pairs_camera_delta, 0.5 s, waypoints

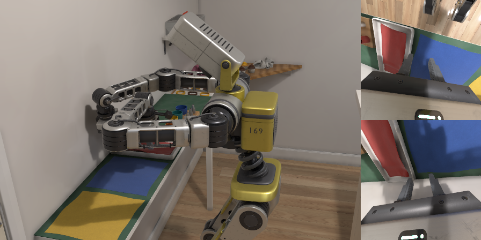R -276 76 1700, 9 77 64, -27 63 -73, 41. L -110 88 1652, 12 77 63, -26 63 -73, 40. Base. Camera 856, -4 -91 -40

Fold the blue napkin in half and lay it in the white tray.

R: position x=-6 y=+32 z=-15 rotation rx=-5.9 ry=-0.5 rz=+1.9 grip=+4 | L: position x=-7 y=+33 z=-16 rotation rx=-6.4 ry=-0.6 rz=+2.0 grip=+3 | base forward=+0 left=+0 turn_left=+0.0
